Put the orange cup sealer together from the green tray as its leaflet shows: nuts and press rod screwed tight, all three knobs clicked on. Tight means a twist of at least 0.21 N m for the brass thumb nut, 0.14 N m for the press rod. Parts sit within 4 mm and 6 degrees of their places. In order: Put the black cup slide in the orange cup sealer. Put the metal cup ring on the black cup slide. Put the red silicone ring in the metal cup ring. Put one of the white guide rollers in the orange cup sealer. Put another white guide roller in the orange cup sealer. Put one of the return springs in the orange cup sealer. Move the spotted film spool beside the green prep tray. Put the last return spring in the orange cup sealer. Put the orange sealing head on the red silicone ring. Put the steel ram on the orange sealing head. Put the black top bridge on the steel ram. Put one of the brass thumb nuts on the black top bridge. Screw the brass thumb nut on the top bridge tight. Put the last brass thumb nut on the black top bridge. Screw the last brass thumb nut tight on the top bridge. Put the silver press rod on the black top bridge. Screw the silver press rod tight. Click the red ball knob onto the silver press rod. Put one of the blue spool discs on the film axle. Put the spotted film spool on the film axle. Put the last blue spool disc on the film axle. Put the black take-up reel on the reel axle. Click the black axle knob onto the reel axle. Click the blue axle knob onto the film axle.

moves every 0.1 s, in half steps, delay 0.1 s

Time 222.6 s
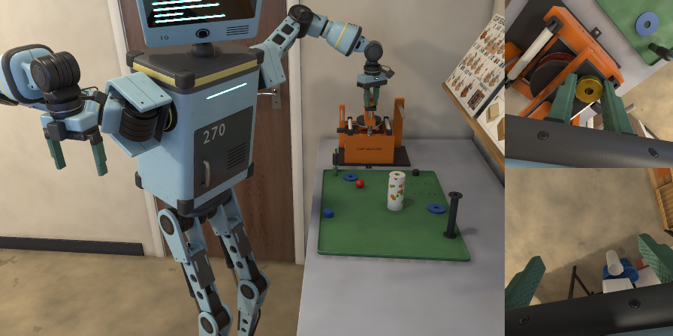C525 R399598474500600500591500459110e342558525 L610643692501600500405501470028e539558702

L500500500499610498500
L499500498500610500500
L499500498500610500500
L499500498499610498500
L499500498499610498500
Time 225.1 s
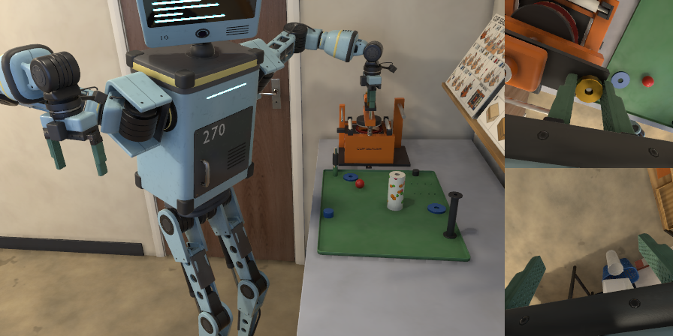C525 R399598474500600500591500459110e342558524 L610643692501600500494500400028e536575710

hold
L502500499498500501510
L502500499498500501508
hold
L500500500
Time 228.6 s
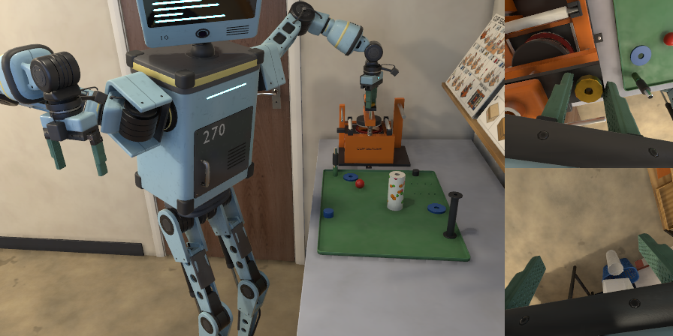C525 R399598474500600500591500459110e342558524 L610643692501600499443500418035e540555699

hold
hold
L500500500500504500500
L500500500500540500500
L500500500500586500500
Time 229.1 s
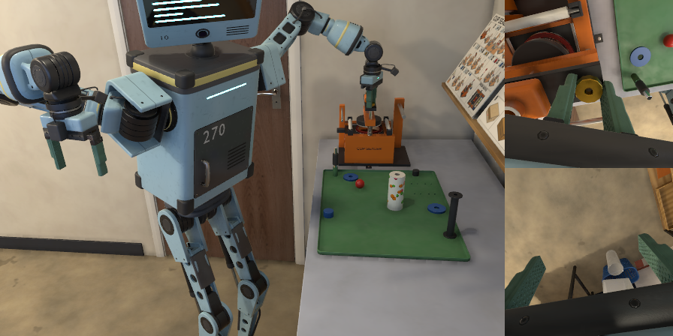C525 R399598474500600500591500459110e342558524 L610643692501600499434500425029e540556700

L500500500500610500500
L500500500499616498500
L500500500499618498500
L500500500500618500500
L500500500499616498500
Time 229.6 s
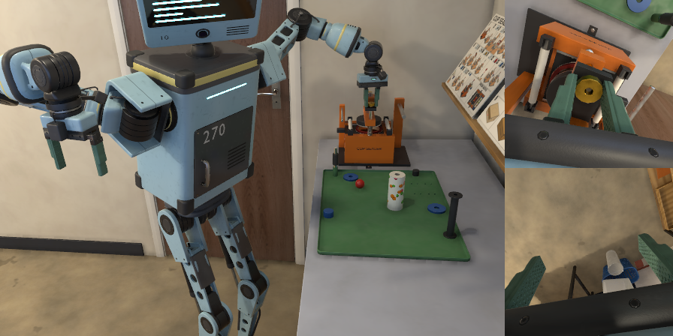C525 R399598474500600500591500459110e342558525 L610643692501600499401501512029e538561704

L500500500499616498500
L500500500499618498500
L499500498499618498500
L499500498499616498500
L499500498499616498500
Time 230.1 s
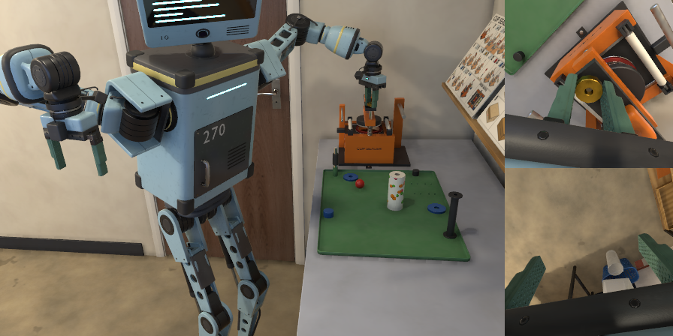C525 R399598474500600500591500459110e342558525 L610643692501600500466501594029e537566707

L500500500500618500500
L500500500498618501500
L500500500498616501500
L500500500500616500500
L500500500500618500500
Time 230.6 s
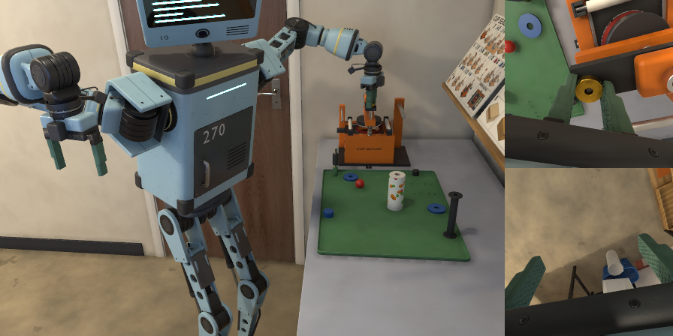C525 R399598474500600500591500459110e342558524 L610643692501600500569500573029e536570708

L500500500500618500500
L500500500499616498500
L502500499500616500500
L502500499500618500500
L502500499499618498500
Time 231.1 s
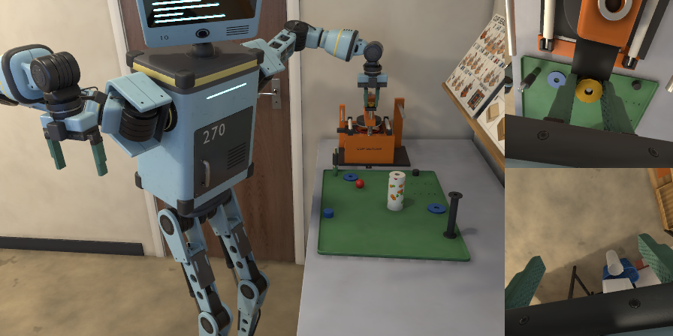C525 R399598474500600500591500459110e342558524 L610643692501600500596499471029e536573709

L502500499499618498500
L502500499500616500500
L502500499499616498500
L502500499497614499500
L502500499500578500500
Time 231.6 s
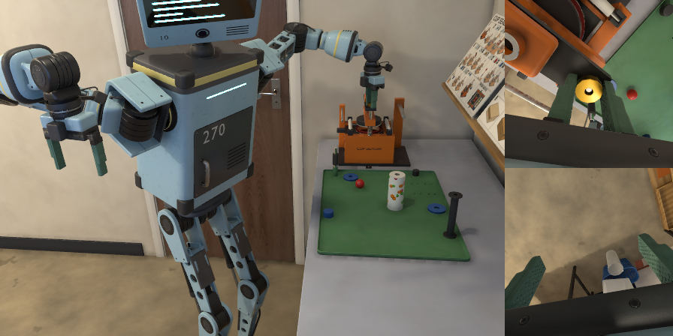C525 R399598474500600500591500459110e342558524 L610643692501600500517500401029e536574710

L502500499499532498500
hold
hold
L502500499498498501510
L502500499500498500508
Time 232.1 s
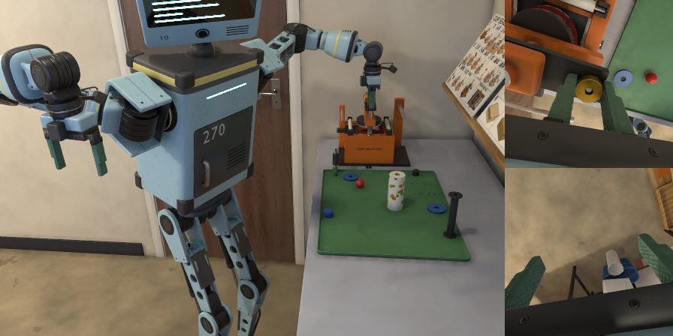C525 R399598474500600500591500459110e342558524 L610643692501600500492500400029e536575710

L502500499500500500500
hold
L498500501500496500500
L498500501500460500500
L500500500500414500500
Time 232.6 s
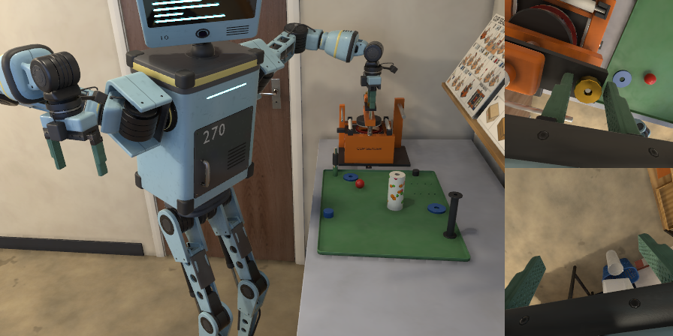C525 R399598474500600500591500459110e342558524 L610643692501600500498500400037e536575710

L500500500500388500500
L500500500500384500500
L499500498500384500500
L500500500500382500500
L500500500500382500500
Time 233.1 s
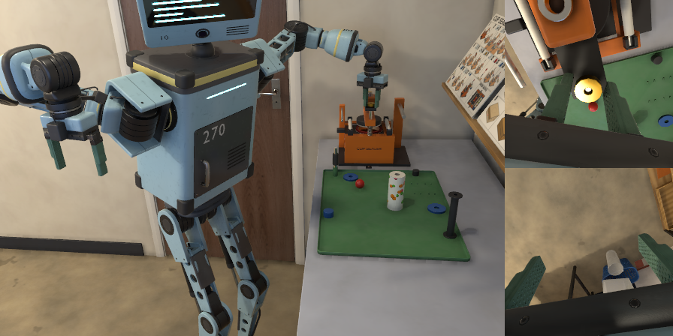C525 R399598474500600500591500459110e342558524 L610643692501600499590499457037e536572709

L500500500500384500500
L500500500498384501500
L500500500499382503500
L500500500501382502500
L500500500500384500500
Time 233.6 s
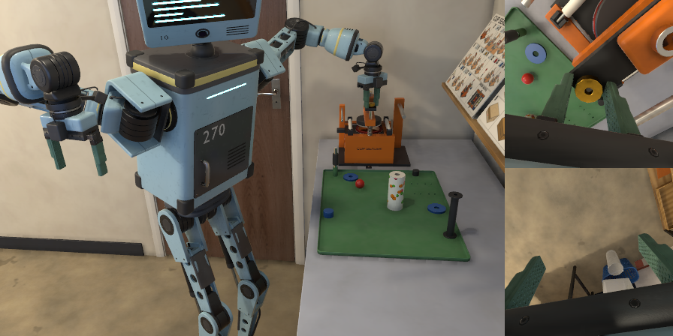C525 R399598474500600500591500459110e342558524 L610643692501600499585500553037e537570708

L500500500500384500500
L498500501500382500500
L500500500500382500500
L500500500498384501500
L500500500499384503500
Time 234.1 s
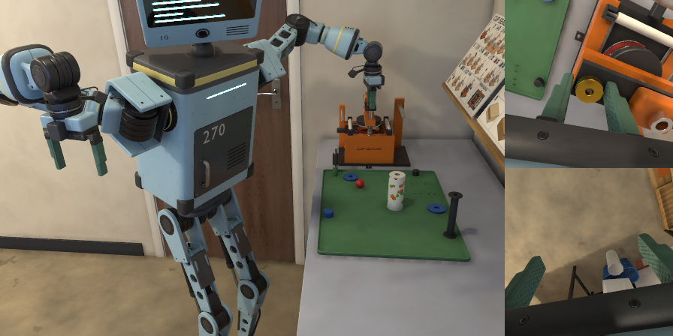C525 R399598474500600500591500459110e342558524 L610643692501600499491501600037e537567707

L500500500501382502500
L500500500500382500500
L500500500500384500500
L500500500500384500500
L500500500500382500500
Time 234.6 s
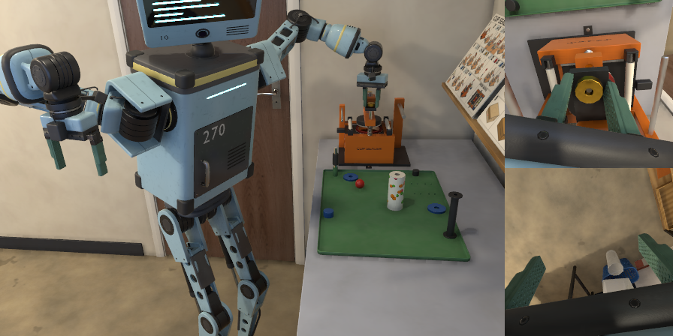C525 R399598474500600500591500459110e342558524 L610643692501600499407501536037e538563705

L500500500500382500500
L498500501501384502500
L498500501501384502500
L500500500500386500500
L501500502500422500500
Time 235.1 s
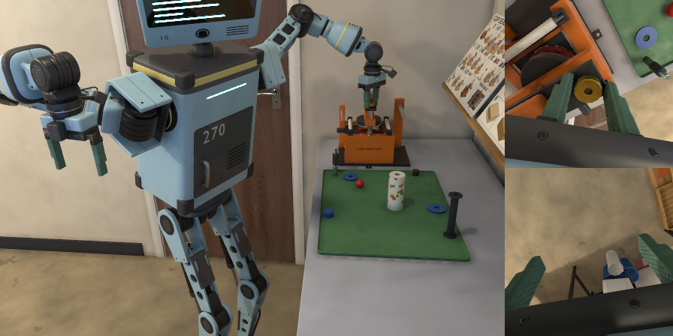C525 R399598474500600500591500459110e342558525 L610643692501600500426500433037e540558701

L500500500500470500481
hold
hold
L500500500500500500500
L500500500500504500500
L500500500500540500500
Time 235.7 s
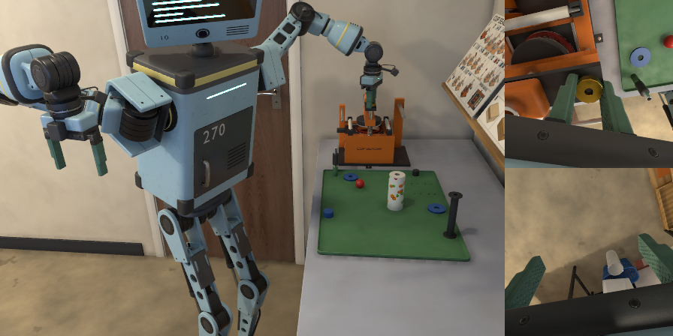C525 R399598474500600500591500459110e342558524 L610643692501600499444500417027e540556699

L500500500499586498500
L500500500499610498500
L500500500499616498500
L500500500499618498500
L499500498499618498500
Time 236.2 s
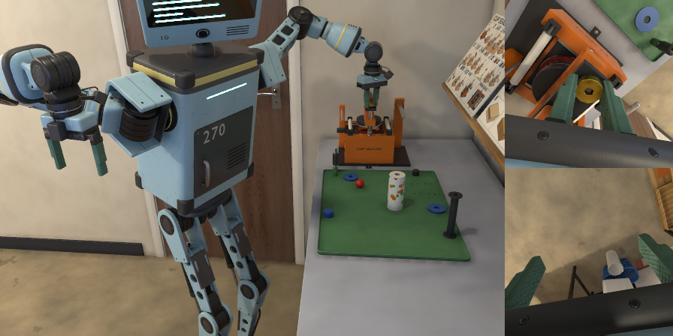C525 R399598474500600500591500459110e342558525 L610643692501600499402501478027e539561703

L499500498499616498500
L499500498499616498500
L499500498499618498500
L499500498497618499500
L499500498497618499500
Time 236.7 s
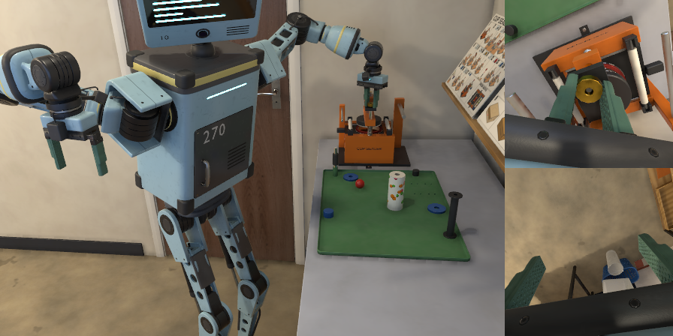C525 R399598474500600500591500459110e342558525 L610643692501600500437501578027e537566706

L499500498497618499500
L499500498497616499500
L499500498497616499500
L499500498500618500500
L500500500500618500500
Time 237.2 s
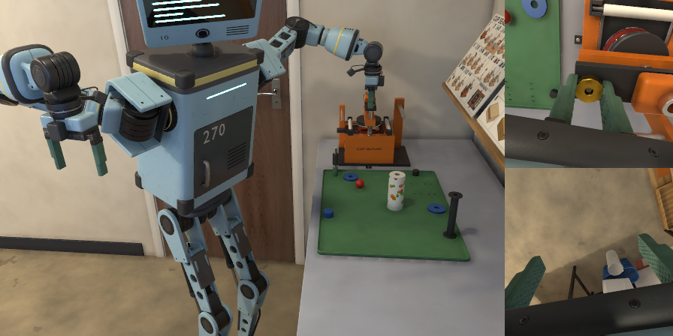C525 R399598474500600500591500459110e342558524 L610644692501600500541500591027e537570708

L500500500498618501500
L500500500499618498500
L500500500497616499500
L502500499500616500500
L502500499499618498500
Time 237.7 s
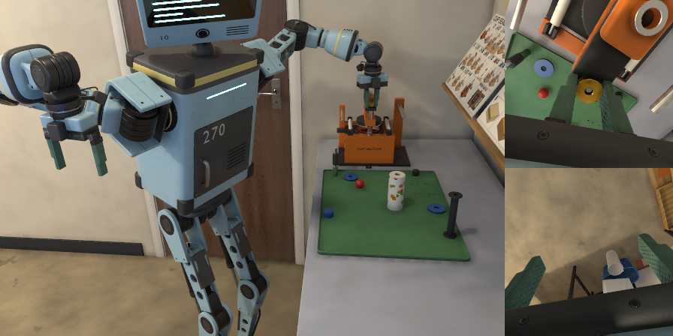C525 R399598474500600500591500459110e342558524 L610644692501600499600499504027e536572709

L502500499499616498500
L502500499499590498500
L502500499499560498500
L502500499500544500500
L502500499500538500500
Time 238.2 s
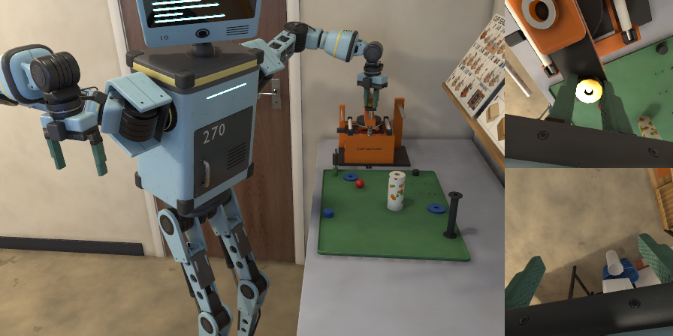C525 R399598474500600500591500459110e342558524 L610644692501600500566499424027e536574710

L501500497499538498500
L501500497499538498500
L501500497498538501500
L502500499498538501500
L502500499500538500500
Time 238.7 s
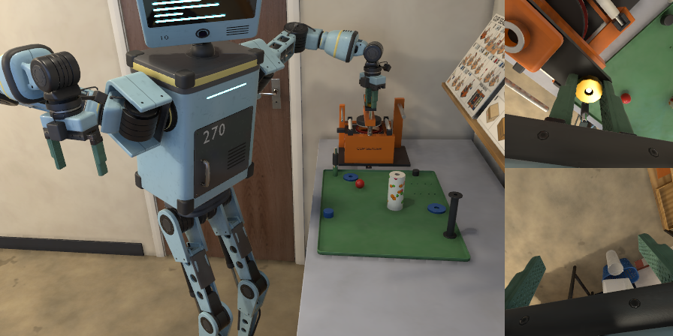C525 R399598474500600500591500459110e342558524 L610644692501600500531499405027e536575710

L501500497499538498500
L501500497499538498500
L501500497500538500500
L501500497500528500500
hold
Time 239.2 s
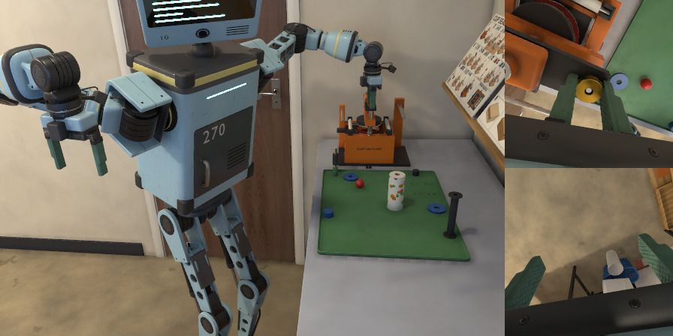C525 R399598474500600500591500459110e342558525 L610644692501600500499500400027e536575710

L501500497498504501500
hold
hold
L501500497500498500510
hold
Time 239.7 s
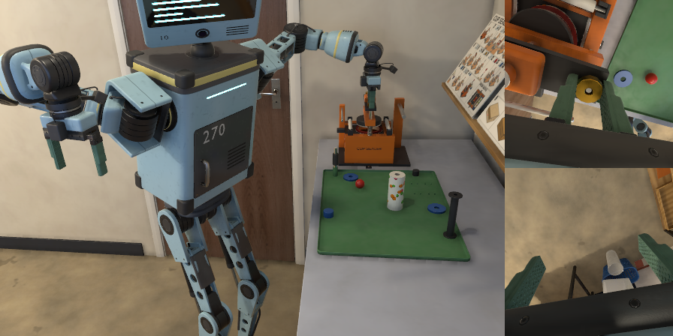C525 R399598474500600500591500459110e342558524 L610644692501600500493500400027e536575710

hold
L500500500498500501500
L499500503498488501500
L499500503500446500500
L498500501500404500500
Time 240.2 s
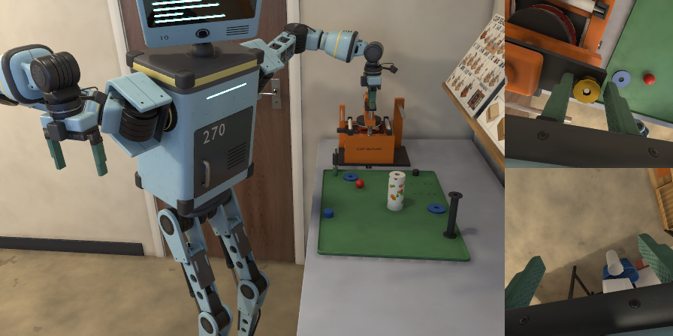C525 R399598474500600500591500459110e342558525 L610644692501600499497499400037e536575710

L500500500500386500500
L500500500501384502500
L500500500501382502500
L500502500500382500500
L500500500500384500500
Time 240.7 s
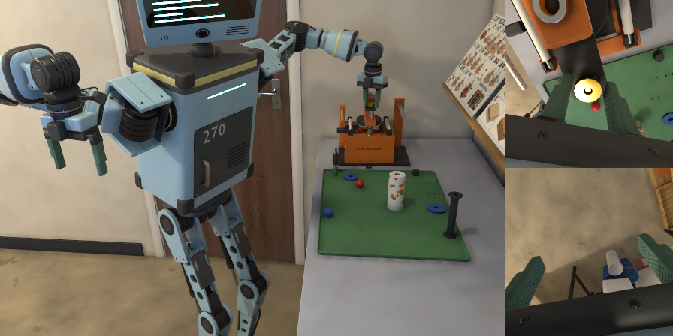C525 R399598474500600500591500459110e342558524 L610644692501600499583499444037e536573709

L500500500500384500500
L500500500500382500500
L500502500500382500500
L500502500499382503500
L499500498498384501500e502498499
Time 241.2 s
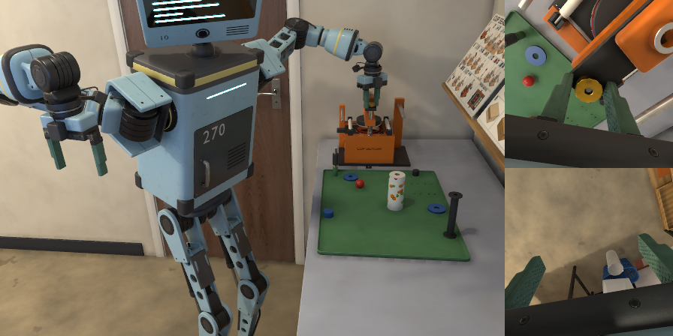C525 R399598474500600500591500459110e342558524 L610644692502600500587499550037e536570708

L500502500500384500500
L499502503501382502500
L498502501499382503500
L498502501500382500500
L498502501500382500500
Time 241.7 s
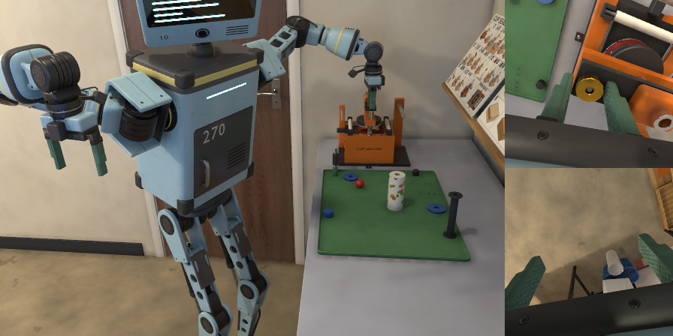C525 R399598474500600500591500459110e342558524 L610643692501600499495501600037e537568707

L498502501498384501500
L499502498498384501500
L499502498500382500500
L499502498501382502500
L499502498498382501500
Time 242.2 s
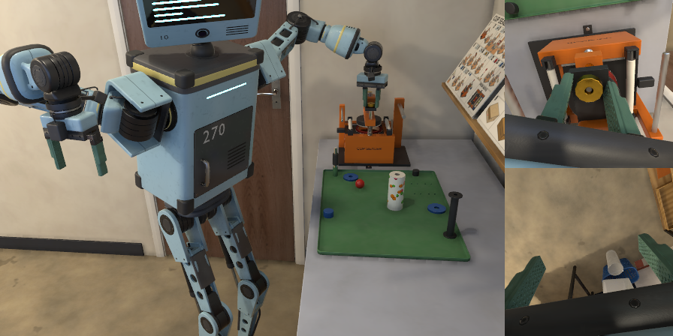C525 R399598474500600500591500459110e342558524 L610643692501600500408501540037e538564705

L501502502500382500500
L500502504501382502500e507474483
L499502503500382500500
L499502503500394500500
L499502503500438500500
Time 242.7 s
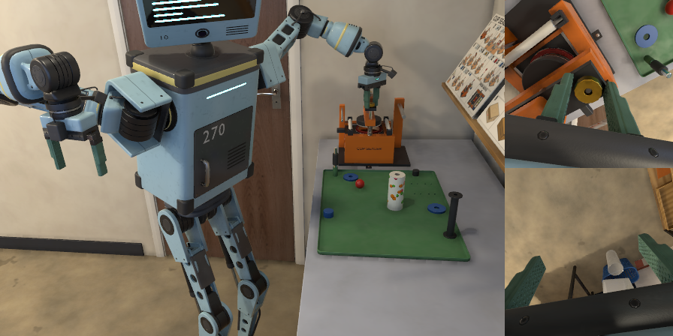C525 R399598474500600500591500459110e342558524 L610643691501600499424501436037e539558701

L499502503501478502480
hold
hold
hold
L500502500500512500500
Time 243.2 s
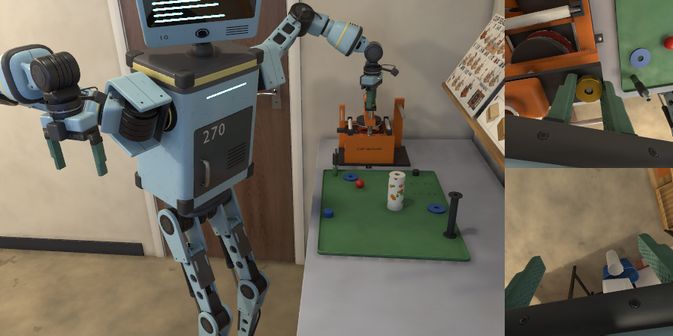C525 R399598474500600500591500459110e342558524 L610643692501600500445500417028e540557700

L500502500500554500500
L500502500499594498500
L500502500497612499500
L500502500500616500500
L501502497500616500500
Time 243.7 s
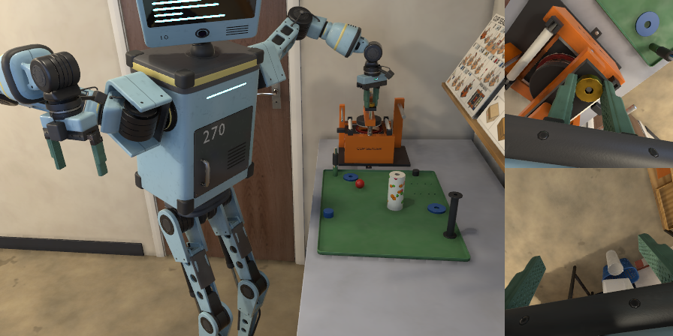C525 R399598474500600500591500459110e342558524 L610643692501600499404501471028e539560703

L501502497500614500500
L501502497499614498500
L499502498497616499500
L498502496498616501500
L499502498500614500500
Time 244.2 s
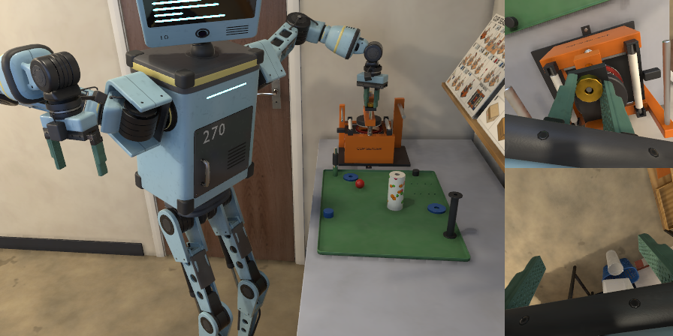C525 R399598474500600500591500459110e342558524 L610643692501600499430501571027e537565706

L499502498499614498500
L500502500499614498500
L502502499499614498500
L502502499499616498500
L502502499499616498500
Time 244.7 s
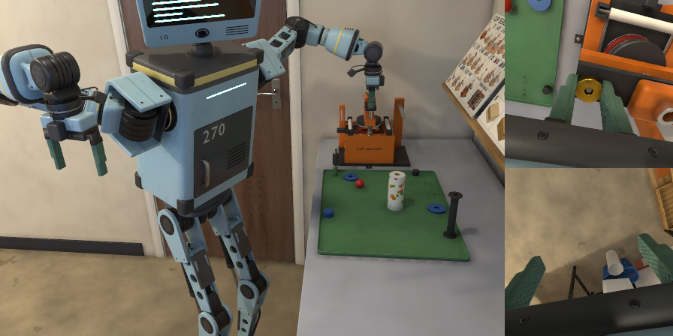C525 R399598474500600500591500459110e342558524 L610644692501600499539500592027e537570708

L502502499499614498500
L501502497499614498500
L501502497499614498500
L501502497497614499500
L501502497497614499500
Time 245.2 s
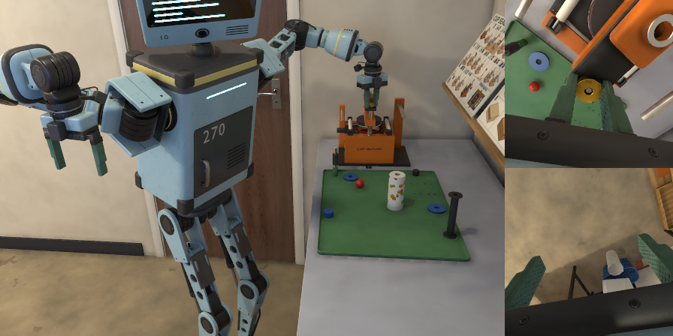C525 R399598474500600500591500459110e342558524 L610644692501600500598499520027e536572709

L501502497499614498500
L501502497497606499500
L501502497497578499500
L501502497500548500500
L501502497500526500500
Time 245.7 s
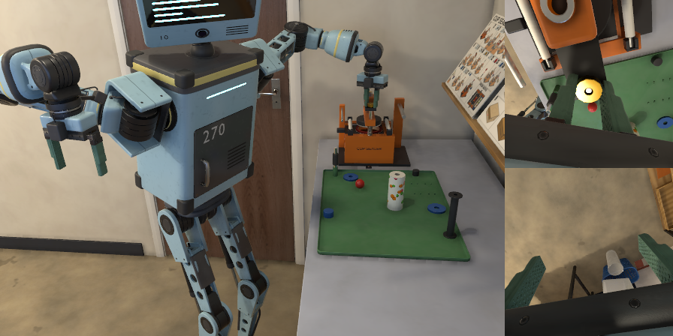C525 R399598474500600500591500459110e342558524 L610644692501600500577499437027e536574709

L501502497500514500500
L501502497500510500500
L501502497500512500500
L501502497500512500500
L501502497498514501500
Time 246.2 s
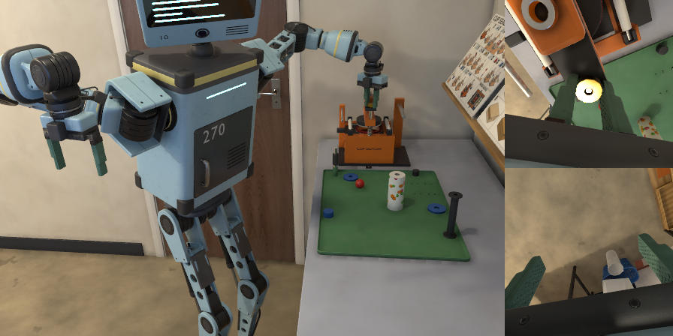C525 R399598474500600500591500459110e342558524 L610644692501600500567499426027e536574710

L501502497498522501500
L501502497500530500500
L501502497498534501500
L501502497498532501500
L501502497500524500500
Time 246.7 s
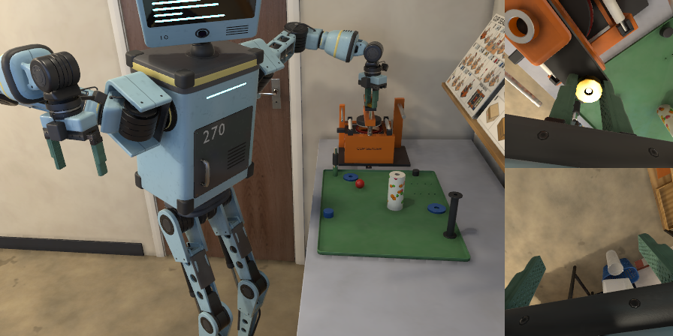C525 R399598474500600500591500459110e342558524 L610644692501600500548499412027e536574710

L501502497500516500500
L501502497498512501500
L501502497498512501500
L501502497500512500500
L501502497500514500500
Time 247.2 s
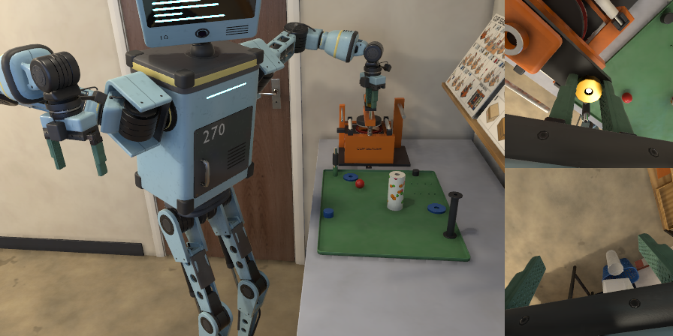C525 R399598474500600500591500459110e342558524 L610644692501600500535499406027e536574710

L501502497498522501500
L501502497498528501500
L501502497500524500500
L501502497500516500500
L501502497500512500500
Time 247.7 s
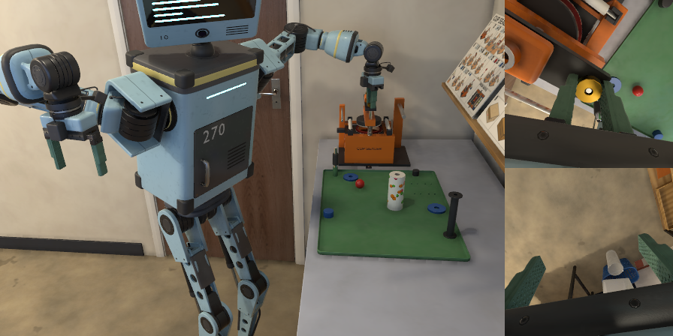C525 R399598474500600500591500459110e342558524 L610644692501600500515500401027e536575710

L500500500500496500500
hold
L500500500500494500500
hold
hold
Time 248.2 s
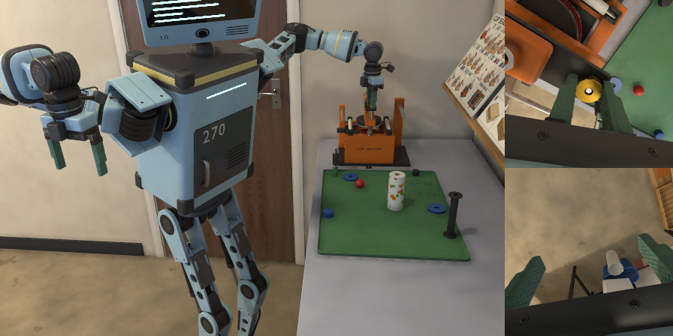C525 R399598474500600500591500459110e342558524 L610644692501600500517500401027e536575710

L502498499500514500500
L501498497497528499500
L501498497497522499500
hold
hold
